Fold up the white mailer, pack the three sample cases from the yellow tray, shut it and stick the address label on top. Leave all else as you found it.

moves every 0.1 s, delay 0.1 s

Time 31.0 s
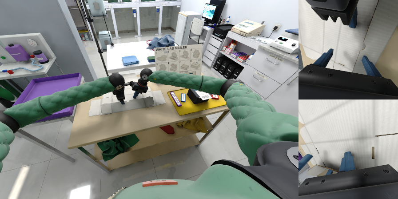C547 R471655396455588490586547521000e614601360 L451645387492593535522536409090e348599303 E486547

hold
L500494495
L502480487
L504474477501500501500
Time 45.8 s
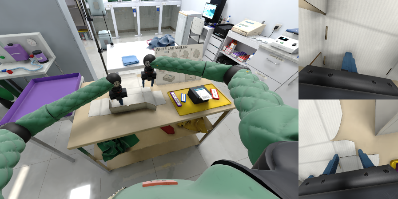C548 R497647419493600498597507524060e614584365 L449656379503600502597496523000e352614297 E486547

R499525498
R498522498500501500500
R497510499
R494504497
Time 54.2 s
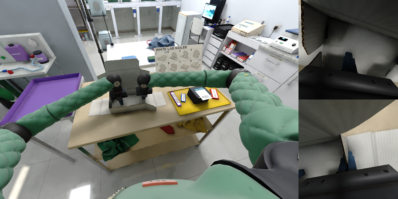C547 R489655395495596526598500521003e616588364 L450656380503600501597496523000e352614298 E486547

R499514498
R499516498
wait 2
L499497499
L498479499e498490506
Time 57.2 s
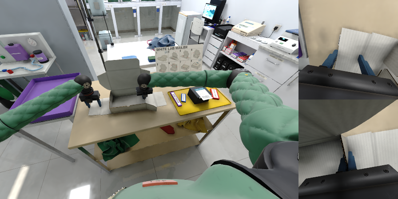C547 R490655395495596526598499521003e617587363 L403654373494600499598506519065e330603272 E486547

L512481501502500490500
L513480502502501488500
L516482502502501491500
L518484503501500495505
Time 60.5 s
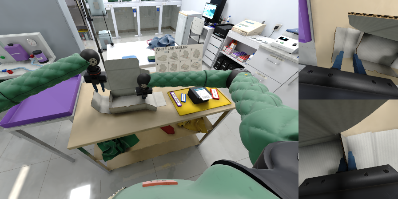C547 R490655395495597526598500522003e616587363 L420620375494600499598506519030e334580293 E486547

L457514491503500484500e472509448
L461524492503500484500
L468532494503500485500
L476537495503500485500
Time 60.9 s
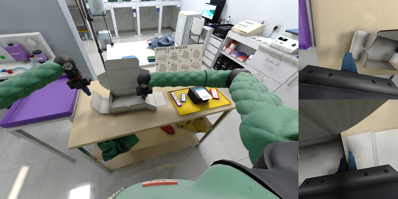C547 R490655395495597526598499522003e617587363 L403626372518598503597482519000e322582271 E486547

L489541497503500484500
R500516498 L504541500503500485500
L519538503503500485500
L531528506503500485514e509524502
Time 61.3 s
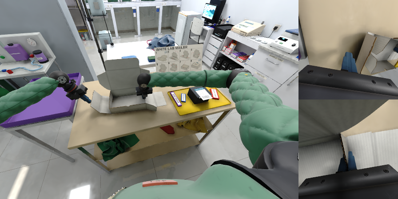C547 R490655395495597526598499522003e617587364 L400644372539592507590460518000e319591258 E486547

L535506506503500487510
L532482506503499489535
L531475505503499489500
L532480505502500487540
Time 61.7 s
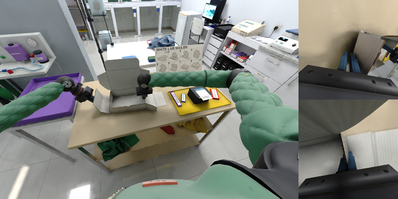C547 R490655395495597526598499522003e617587363 L413644375555583511581444516012e321597258 E486547

L534486505502501489531
L534488506502500493507
L536488506505496497500e508506514
L535491505508493502500
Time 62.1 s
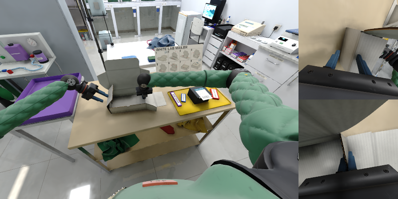C547 R490655395495597526598499522003e617587363 L426638377566574514573433514052e324602262 E486547

L526498504508492509500
L516506502506493515500
L507510501506494518500
L503512500506494519495
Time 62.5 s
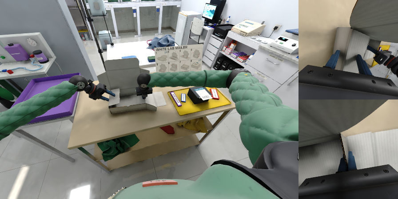C547 R490655395495597526598499522003e616587364 L436639379552580528580442515053e326601267 E486547

L501513499506495519500
L500513499506495519491
L500513500506496518500
L500514500506497518495
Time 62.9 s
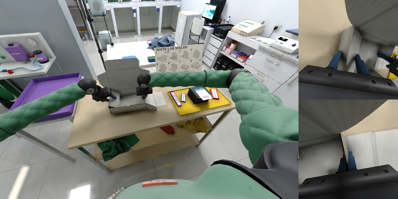C547 R490655395495597526598499522003e616588364 L435643379527588539592464518043e328600272 E486547

L499513500506498518500
L500514500506498518493
L498513499507498519500e511504517
L498514499506499517490
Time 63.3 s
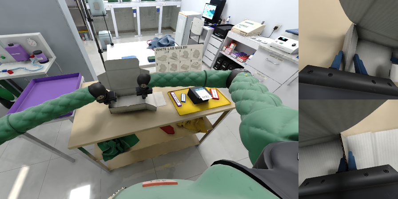C547 R490655395495596526598499522003e616588364 L435647379501588548598488519035e331602278 E486547

L494512498503500510490
L492510498500500504490
L492508498498500501490
L494506498498500500490
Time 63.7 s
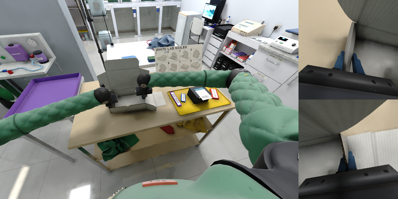C547 R489655395495596526598500522003e616588364 L433649379490584553598499519023e333602281 E486547

L495505499499500501490
L496504499499500501490
L497503499499500501491
L498503499499500500492
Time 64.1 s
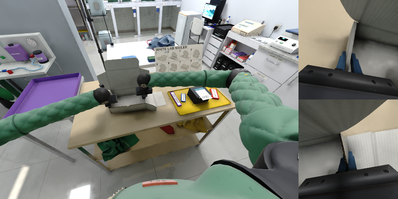C547 R489655395495596526598500522003e616588364 L432650378490584553598499519015e333602281 E486547

L498502499499500500493
L499502499499500500493
L499502499499500501494
L500504499499500501497
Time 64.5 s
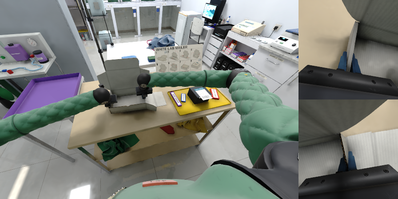C547 R490655395495596526598499522003e616587364 L432650378490584553598499519011e333602280 E486547

L500507500
L500511500
L500514499
L500513499
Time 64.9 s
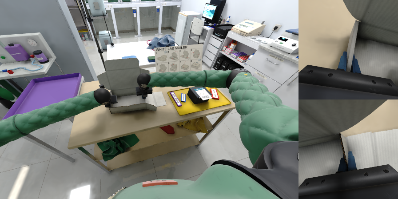C547 R490655395495596526598499522003e616588364 L432651379490584553598500519011e333603280 E486547

hold
hold
L500510500
hold
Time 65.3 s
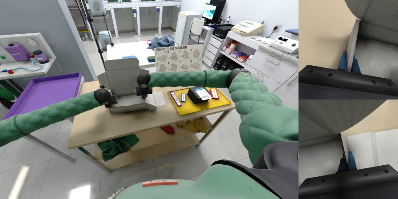C547 R490655396495596526598499522003e616588364 L432652379489585552598500519010e333603281 E486547

hold
hold
R500516498499499500521
hold
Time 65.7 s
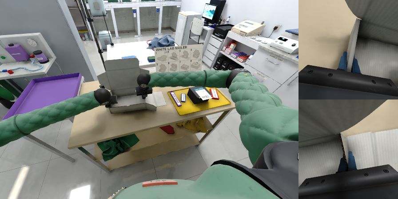C547 R490655396495596526598499522003e616588364 L432652379489585551598500519010e333603281 E486547

hold
hold
hold
hold
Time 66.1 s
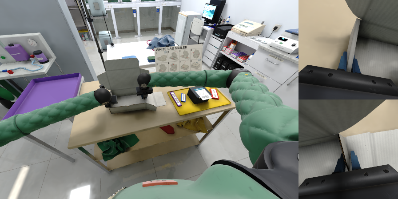C547 R490655396495596526597499522020e616587364 L432652379489585551598501519010e333603281 E486547

R495515497
R496507497
R496495496
R497477492498500501500
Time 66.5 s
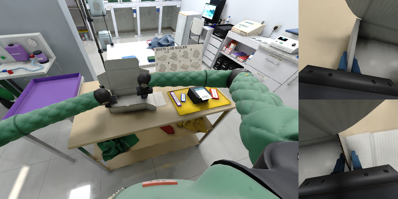C547 R490655395495597525597499523023e616587364 L432652378489585551598501519010e333603280 E486547

R501458489496501500500e501479505
R504450485495501499500
R505451481495501499476
R508460472495501499500
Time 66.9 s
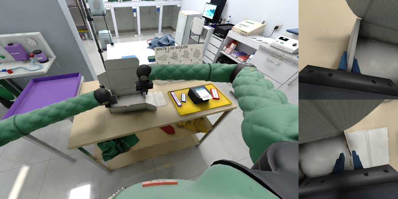C547 R491638390496598520598500522024e618580364 L432652377490586551598500519009e333603280 E486547

R511472465495501499500
R514483458495501499500
R515493454494501499500
R515502452494500498500
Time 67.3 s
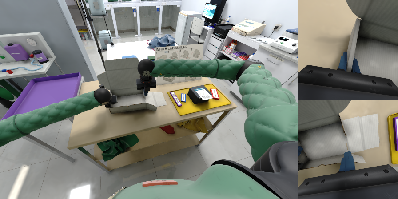C547 R496628374497599513598500520000e622575363 L432652377490586551598500519009e333603280 E486547

R514510455495500498500
R512524464495501499500
R509536477494501499500
R506546488494501499500
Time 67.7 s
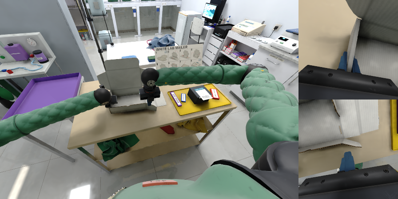C547 R501635358499600506598500520000e627579360 L432652378490586551598500519009e333603280 E486547

R505545498495501499500
R514533512e509507492
R521518526e517497490
R518506536
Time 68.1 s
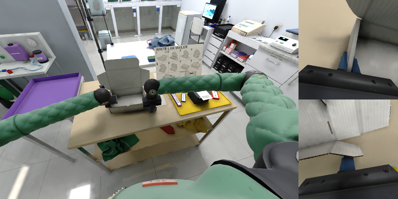C547 R506652360500600500598500519000e629586356 L432652377490586551598500519009e333603280 E486547

R507501539
R491499539
R478499535
R468499526
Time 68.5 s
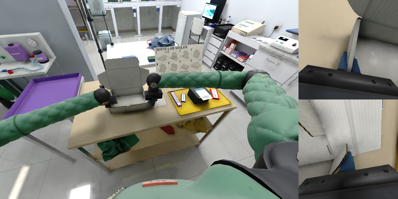C547 R506653376500600500598500519000e630584356 L432652378490586551598500519009e333603280 E486547

R462499515
R460499501
R462499490
R469499481
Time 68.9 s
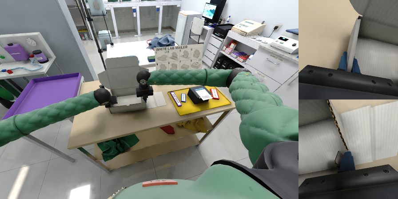C547 R490653381500600500598500519000e616587363 L432652377490586551598500519009e333603280 E486547

R477499476
R487499478
R493499482
R498499489
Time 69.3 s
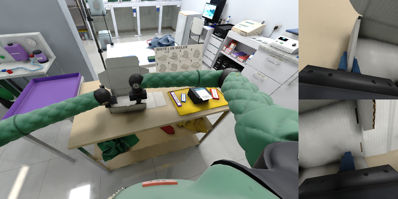C547 R482653372500600500598500519000e607589367 L432652377490586551598500519009e334603280 E486547

hold
R500499499
R501499501
R506499512
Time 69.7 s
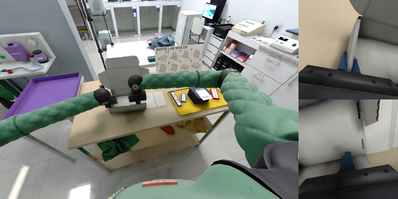C547 R481653370500600500598500519000e607590367 L432652377490586551598500519009e333603280 E486547

R514499524
R524499527
R532499522
R538497511
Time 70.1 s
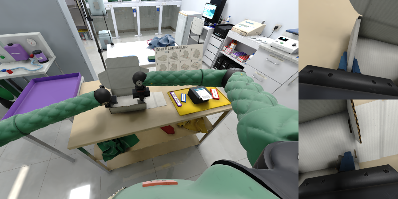C548 R488653380500600500598500519000e612588365 L432652377490586551598500519009e334603280 E486547

R539494502
R526495497
hold
hold
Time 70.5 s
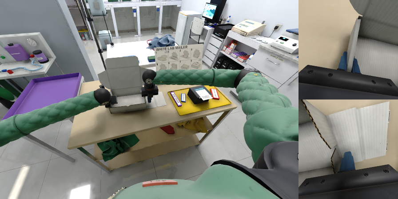C547 R501651381500600500598500519000e624585360 L432652378490586551598500519009e333603280 E486547

hold
hold
hold
R501499500
hold
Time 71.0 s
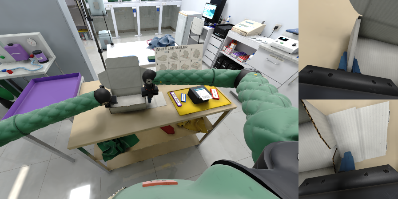C547 R501651381500600500598500519000e624585360 L432652377490586551598500519009e333603280 E486547

R501499499
hold
hold
L500503501502500500495
L500498500502500500495
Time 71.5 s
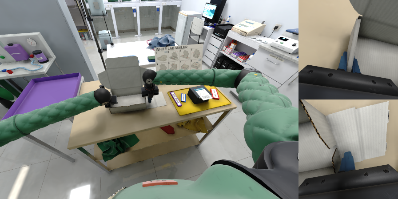C547 R501651381500600500598500519000e624585359 L432652377490586551598500519009e333603280 E486547

L500497500502500500495
L500497500
hold
hold
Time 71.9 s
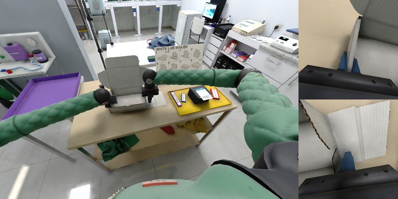C548 R501651381500600500598500519000e625585358 L432652377490585552598500519009e333603278 E486547

hold
hold
L500503499500500500506
L500506499e501501502
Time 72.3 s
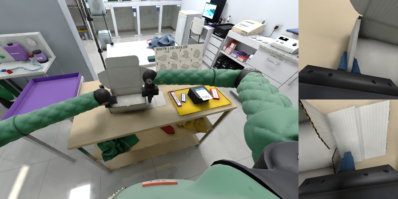C548 R501651381500600500598500519000e625585359 L432652377490585552598500519009e333603279 E486547

Re496498503 L500509499
L500512499
R500499500 L500514499
L500515499502500500506
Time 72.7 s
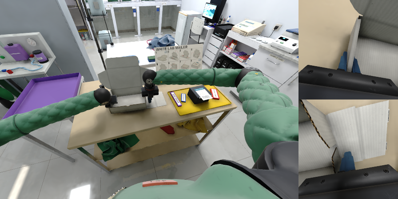C547 R501651381500600500598500519000e624584360 L432652378490586550598500519010e333602280 E486547

hold
hold
hold
hold
